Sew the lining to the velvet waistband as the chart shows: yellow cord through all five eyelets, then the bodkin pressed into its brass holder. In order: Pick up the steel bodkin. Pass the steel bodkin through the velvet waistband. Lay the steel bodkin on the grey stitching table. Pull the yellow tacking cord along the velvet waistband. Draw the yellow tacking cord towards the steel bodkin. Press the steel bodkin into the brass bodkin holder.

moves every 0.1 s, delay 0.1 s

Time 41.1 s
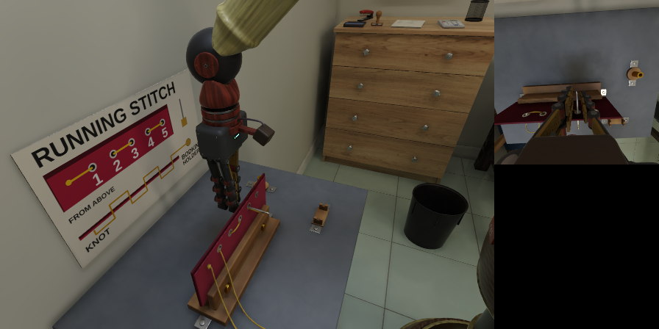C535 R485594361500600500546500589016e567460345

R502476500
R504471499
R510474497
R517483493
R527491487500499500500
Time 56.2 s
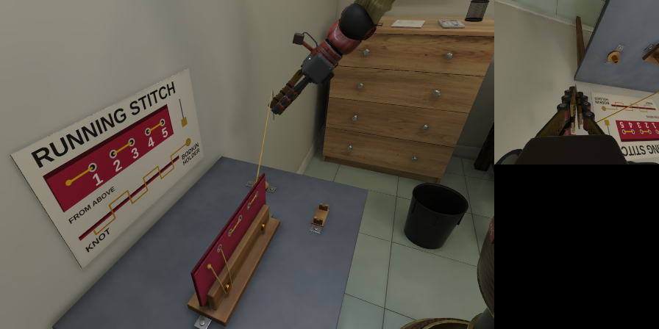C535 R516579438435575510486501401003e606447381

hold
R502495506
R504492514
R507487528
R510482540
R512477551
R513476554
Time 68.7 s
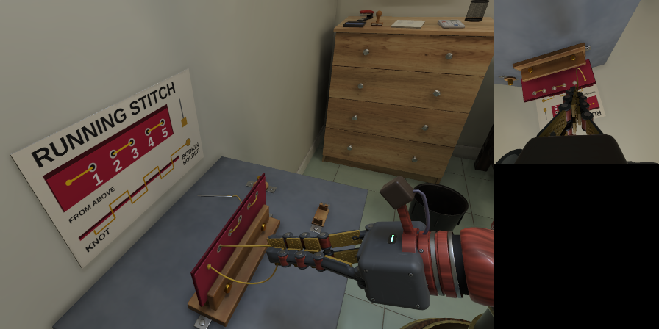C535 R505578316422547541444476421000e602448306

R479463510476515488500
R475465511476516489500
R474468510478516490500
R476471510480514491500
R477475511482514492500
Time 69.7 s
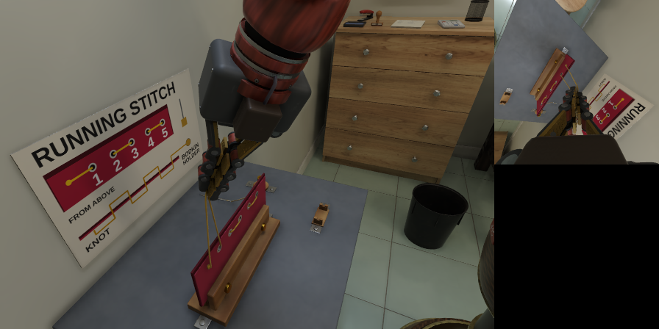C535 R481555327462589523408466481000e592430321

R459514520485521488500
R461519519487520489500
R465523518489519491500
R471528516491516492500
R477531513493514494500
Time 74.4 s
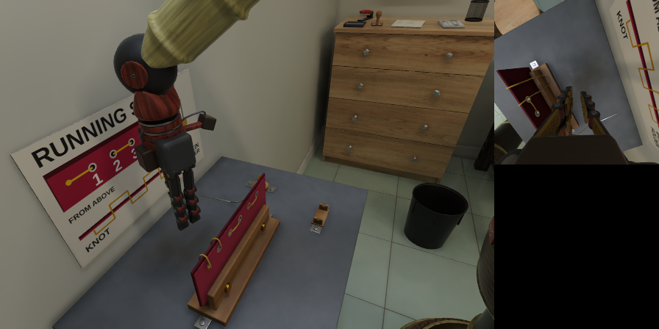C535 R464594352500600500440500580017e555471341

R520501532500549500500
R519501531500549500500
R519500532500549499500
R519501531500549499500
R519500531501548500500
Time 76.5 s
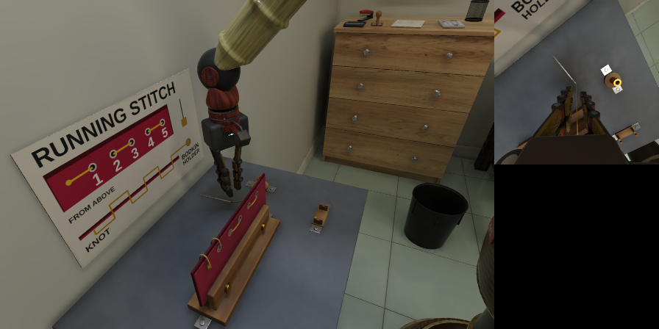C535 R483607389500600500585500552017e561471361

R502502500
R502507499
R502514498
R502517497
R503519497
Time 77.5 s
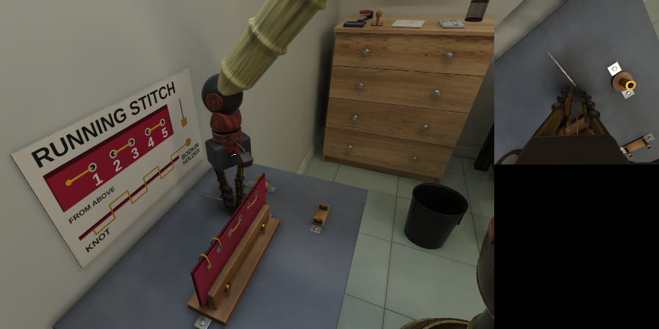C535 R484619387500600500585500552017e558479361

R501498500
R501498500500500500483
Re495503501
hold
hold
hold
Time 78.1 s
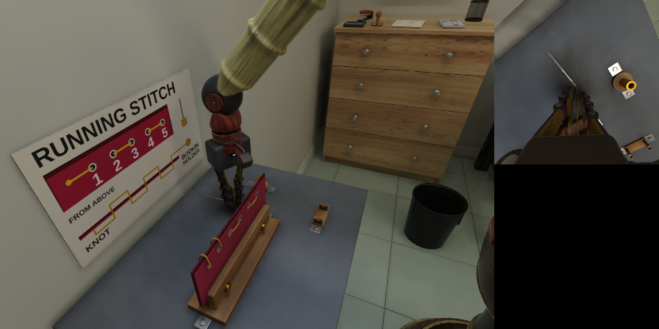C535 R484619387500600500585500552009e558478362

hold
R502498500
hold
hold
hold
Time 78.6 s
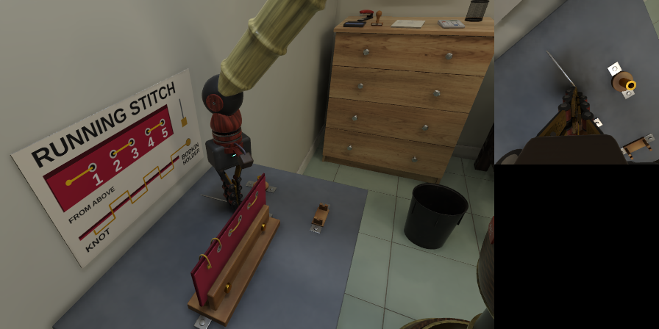C535 R484619387500600500585500552000e558478362

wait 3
R501493500
R500488501
R498479502
R496474504
R493469506
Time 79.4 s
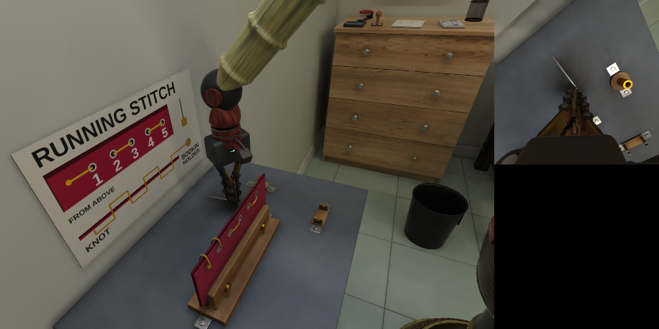C535 R484616387500600500585500552000e558476361

R492468506
R493470506
R494472505
R496477504
R497480504
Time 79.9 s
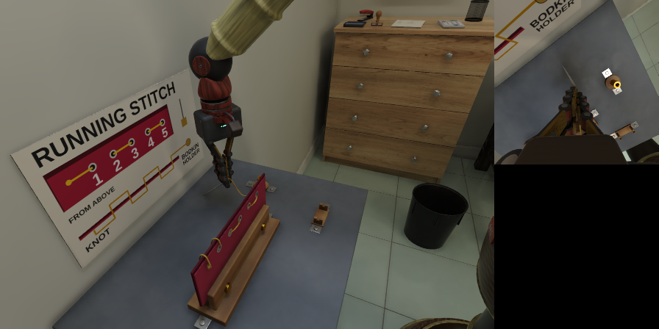C535 R479600390500600500585500552000e561470361

R498483503
R499483503
R500484502
R501484502
R501483502
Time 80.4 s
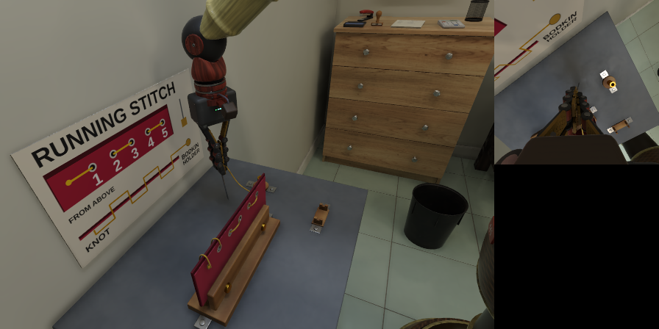C535 R478592391500600500585500552000e563466361

R501482501
R501483501
R501486500
R502491500
hold
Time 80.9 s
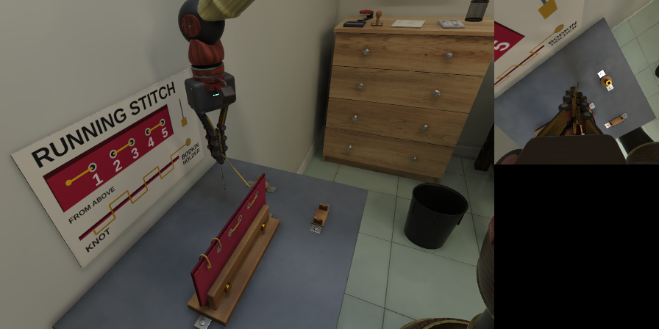C535 R478586392500600500585500552000e564464361

hold
hold
hold
hold
hold
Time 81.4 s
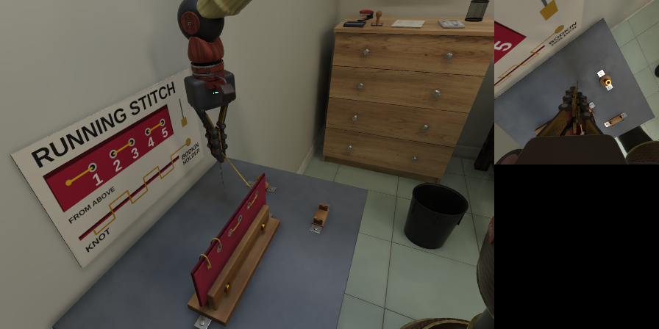C535 R478585392500600500585500552000e564463361

hold
hold
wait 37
R503497503500502500500
R506495507500505500500
R511492514500510500500
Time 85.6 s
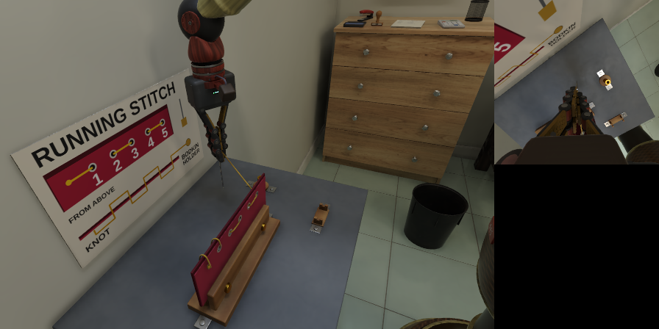C535 R478585392500600500586500551000e564463361

R516489521500515500500
R521486529500520500500
R525484534500523500500
R528483539501523500500
R529481542501521500500
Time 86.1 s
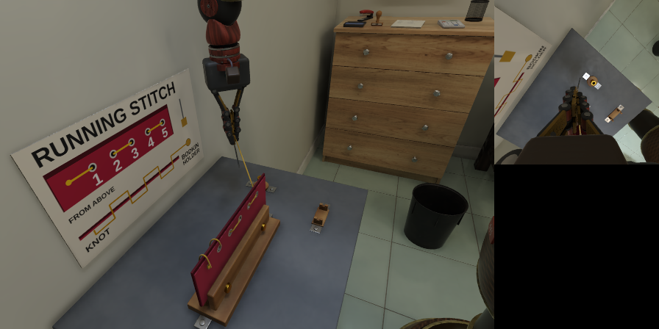C535 R487580405500600499597500522000e570459366

R530481543500517500500
R529481544500514500500
R529481546500511500500
R529481546500509499500
R529480546500508499500
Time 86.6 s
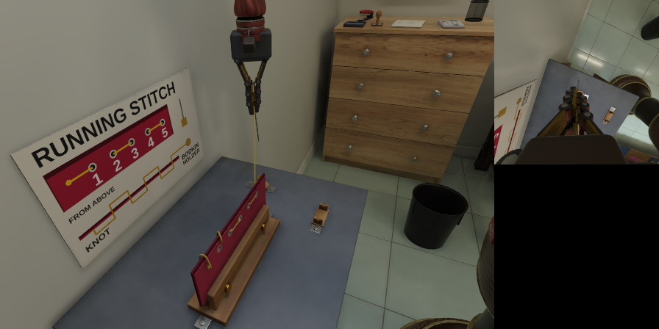C535 R501571428500600500600500496000e579453375

R529481545501508499500
R529481545501508500500
R527482543501508500500
R525484539500507500500
R521487533500506500500
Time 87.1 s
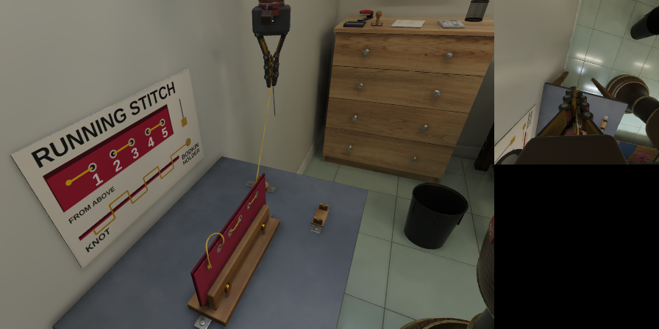C535 R515562452500600500598500481000e588452387

R517489526500505500500
R513490519
R510493513501502499500
R506495508
R503497503501501500500
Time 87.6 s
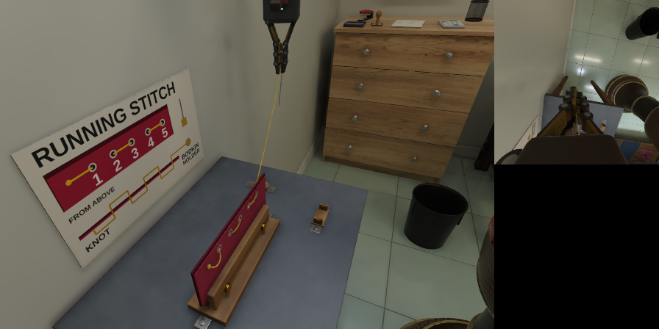C535 R521558462500600500597500476000e591453391

R501497500
hold
hold
hold
hold
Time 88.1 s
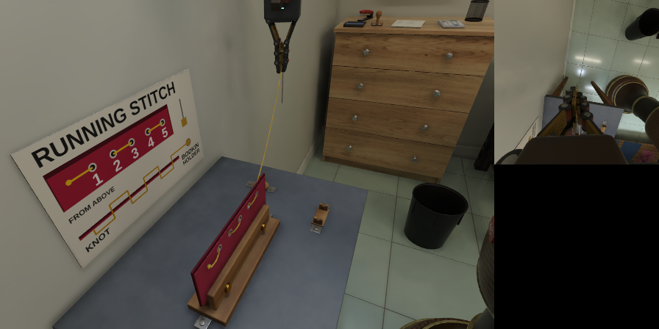C535 R521558462500600500597500476000e591453391

hold
hold
R501499498
hold
hold
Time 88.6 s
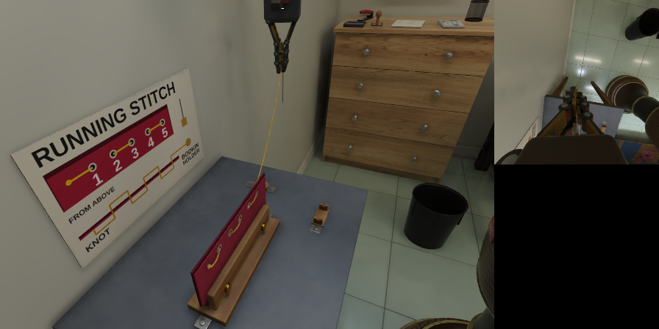C535 R521558462500600500597500476000e591453391

hold
hold
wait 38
R501497499
R501497500
R501497501
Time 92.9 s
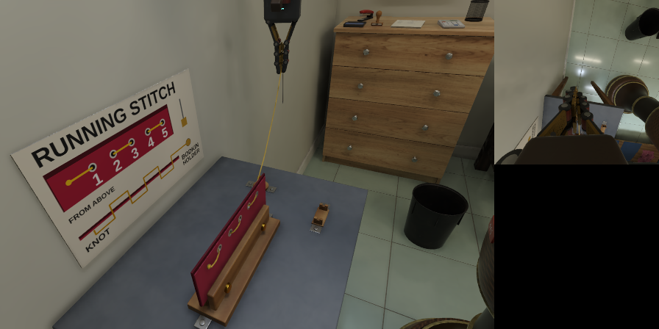C535 R521558462500600500597500476000e591453391

R501498501
R502497502
R502497502
R502496503
R502497502
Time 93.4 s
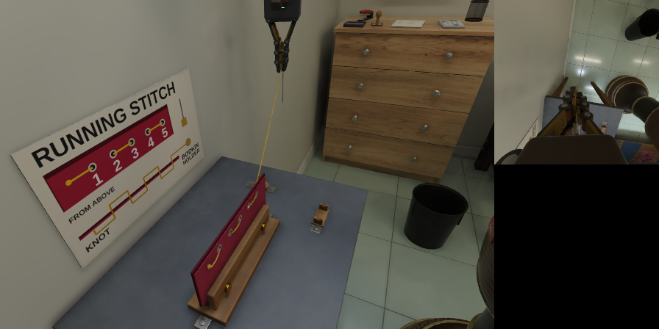C535 R521558464500600500597500476000e591454392

R502496503
R502497503
R501496503500500500500
R501499497
hold
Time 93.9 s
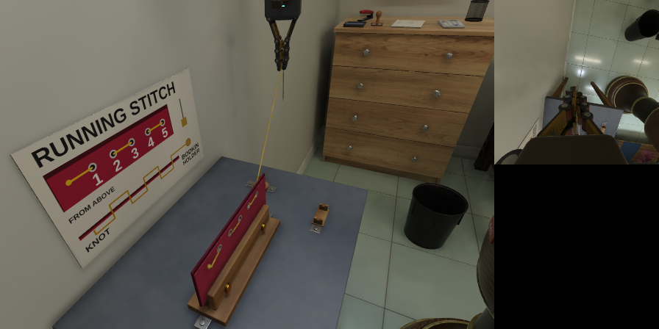C535 R522557465500600500597500476000e592454393

hold
hold
hold
hold
hold
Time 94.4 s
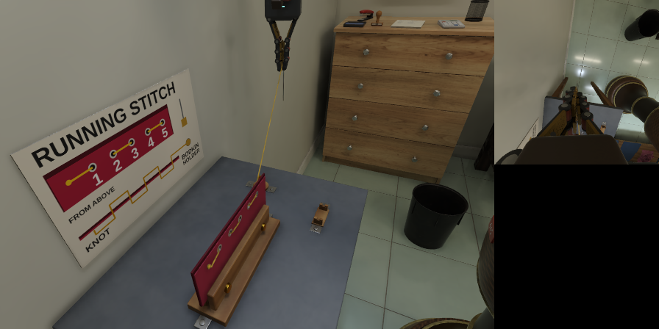C535 R522557464500600500597500476000e592454392

R499498496500501500500
R497498492
R495498484500503500500
R493499477500504500500
R489499468500506500500
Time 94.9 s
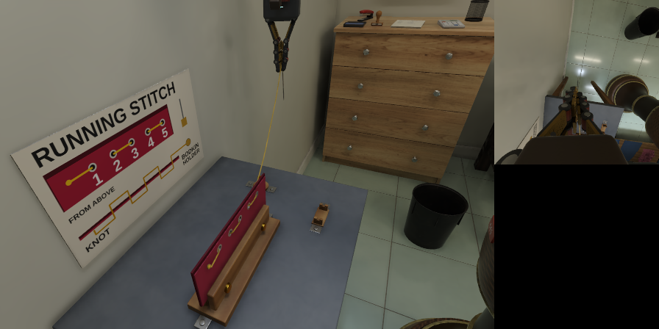C535 R521557462500600500596500474000e591453391

R486499461500507500500
R484498456500508500500
R484499454500508500500
R483499454500508500500
R483499455499509500500
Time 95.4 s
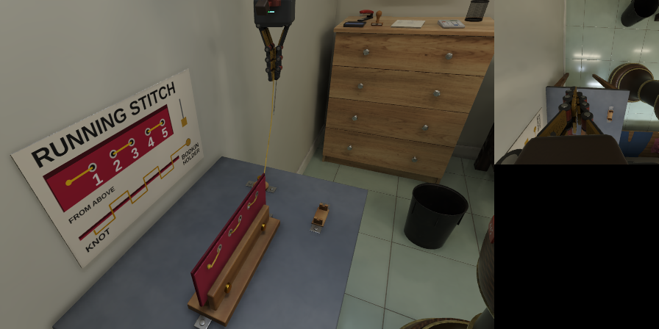C535 R513558441500600501592500461000e588446379

R484500455499509500500
R484500455499508500500
R485499456500508501500
R486499458500508501500
R488503464500507500500
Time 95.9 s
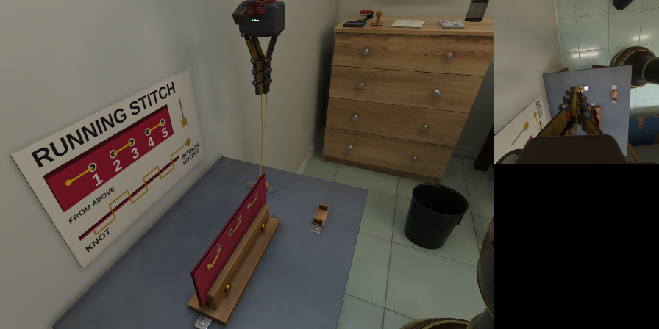C535 R504558418500600501585500448000e586442368

R490508470499505500500
R492515478499504500500
R494520484499503501500
R497524490
R499526494
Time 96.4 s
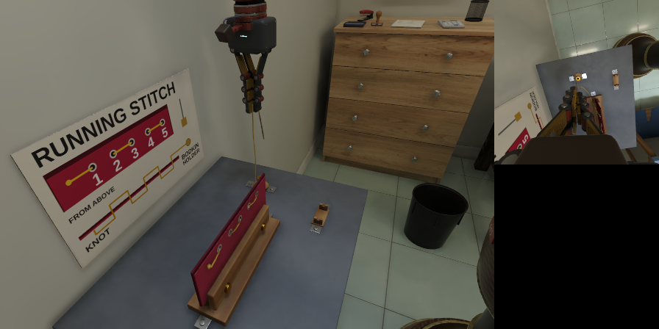C535 R499566406500600500581500441000e581445364

R501526496
R501525497500500500500
R500520498
R501517498
R501513499
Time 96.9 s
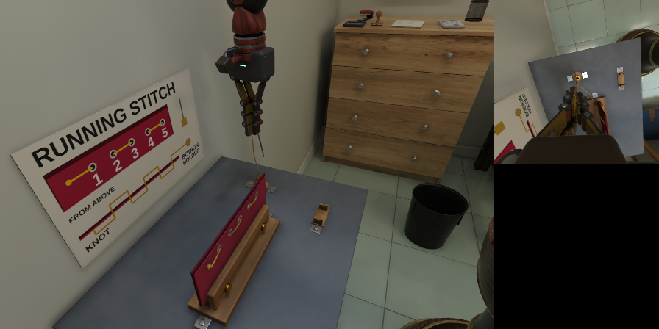C535 R499578404501600500581499441000e578450365

R502510500
R502507501
R502505501
hold
hold
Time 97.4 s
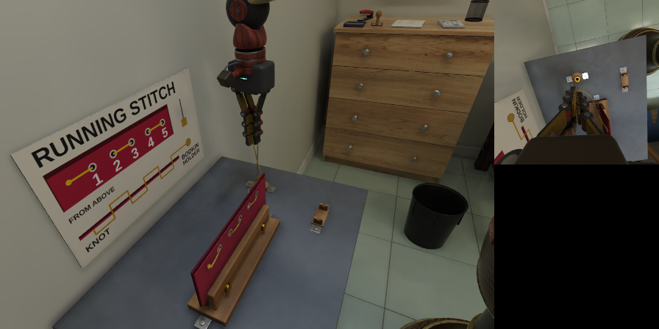C535 R499584404500600500581500441000e576453366

R501498500
hold
hold
hold
hold
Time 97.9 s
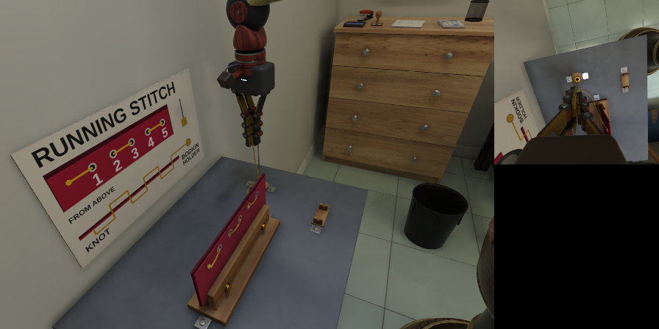C535 R499584404500600500581500441000e576453366

R502498501
hold
R502498501
hold
hold
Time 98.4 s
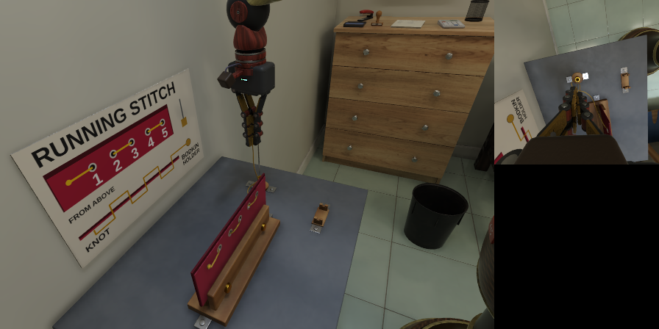C535 R499584404500600500581500441000e576453366

hold
hold
hold
hold
hold
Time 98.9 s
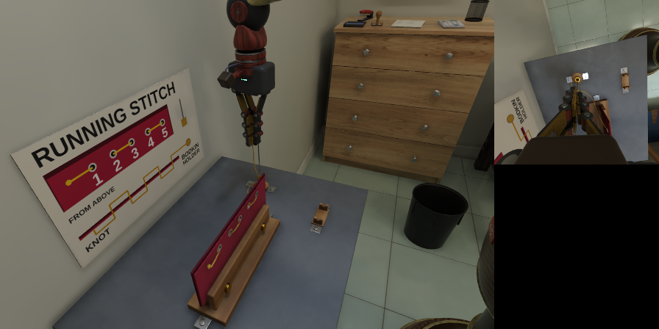C535 R499584404500600500581500441000e576453366

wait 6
R502500500
R502501501
R502503501
R502504501
R502505500
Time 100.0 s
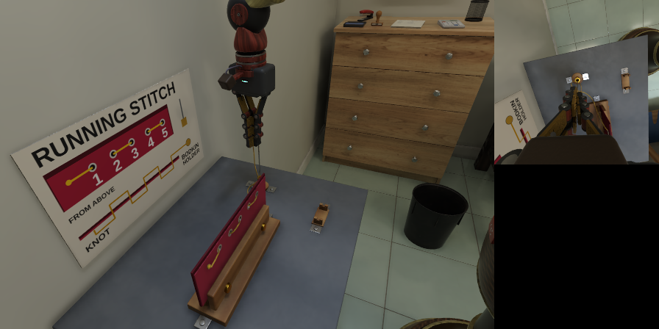C535 R499585404500600500581500441000e576454366

R502505500
R501506500
R501507500
R501508500
R502507500
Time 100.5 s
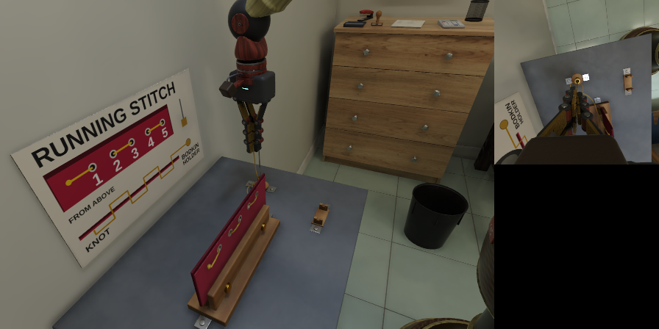C535 R499589404500600500581500441000e574456367

R502506500
R502504500
hold
hold
hold
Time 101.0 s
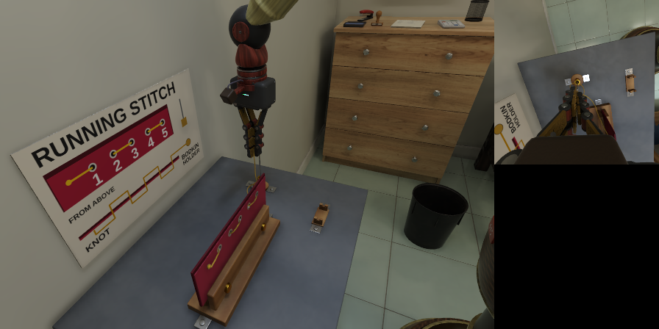C535 R499592404500600500581500441000e574457367

hold
hold
hold
hold
hold
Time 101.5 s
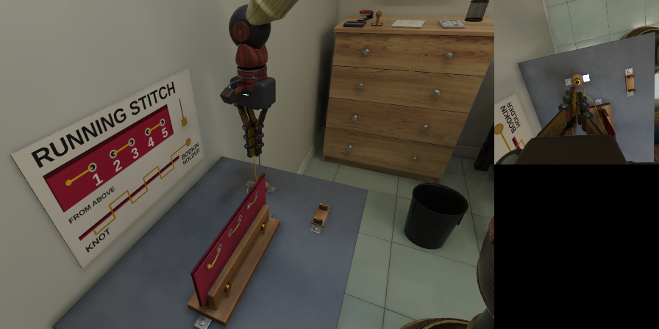C535 R499592404500600500581500441000e574457367

hold
hold
hold
hold
hold
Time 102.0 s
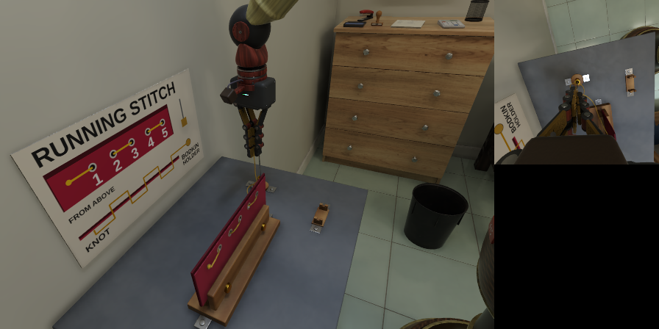C535 R499592404500600500581500441000e574457367

hold
hold
hold
hold
hold
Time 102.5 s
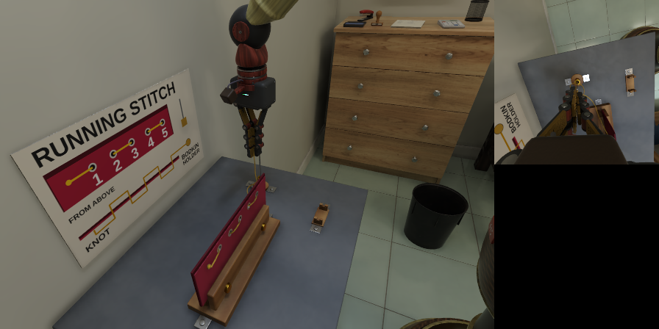C535 R499592404500600500581500441000e574457367

hold
hold
hold
hold
hold
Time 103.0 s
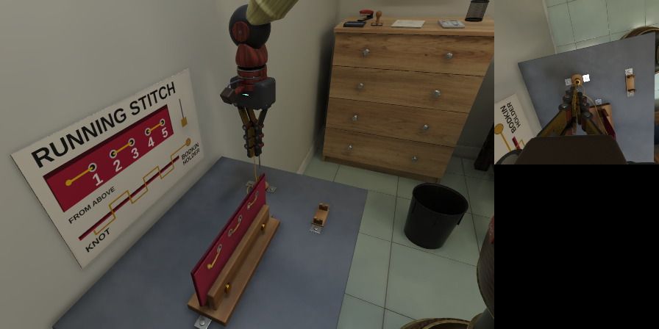C535 R499592404500600500581500441000e574457367

hold
hold
hold
hold
hold
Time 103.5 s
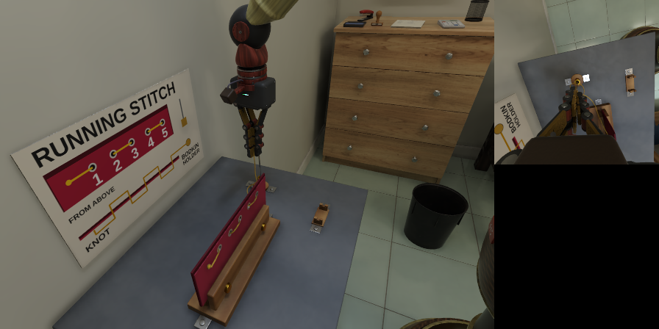C535 R499592404500600500581500441000e574457367

hold
hold
hold
hold
hold
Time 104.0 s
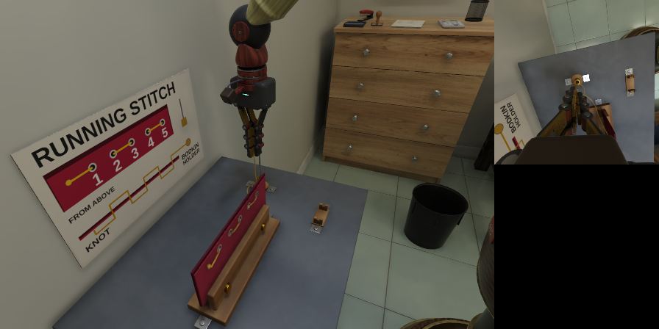C535 R499592404500600500581500441000e574457367

hold
hold
hold
hold
hold
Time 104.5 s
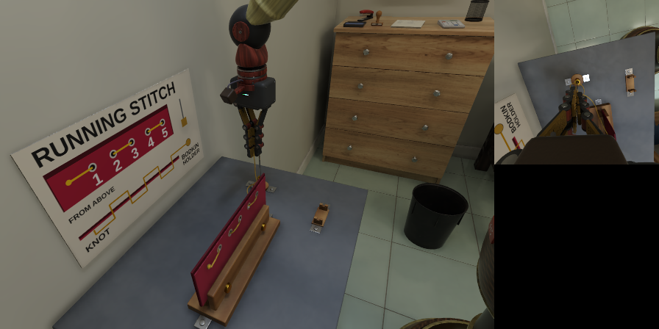C535 R499592404500600500581500441000e574457367

R501498500500500500518
hold
hold
hold
hold
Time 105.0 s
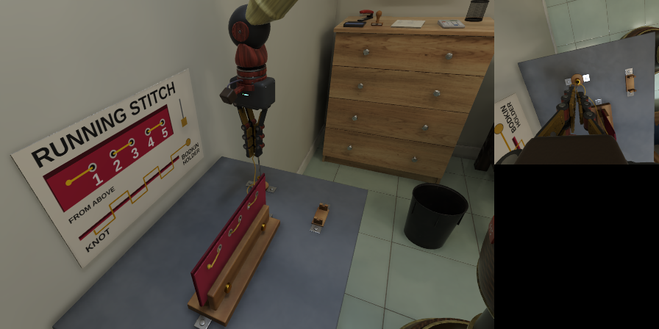C535 R499592404500600500581500441011e573457367

hold
hold
R505496500499503502500
R509494499498507505500
R517492499496514510500
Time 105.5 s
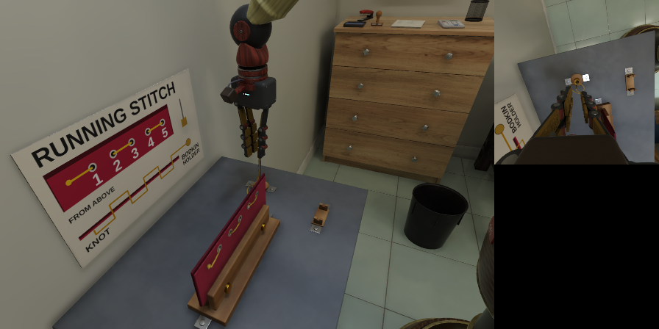C535 R500591404498600499578501438018e575455368

R524491498494520514500
R529493499493525517500
R529496500492527519500
R524500501493526518500
R519503502493525516500
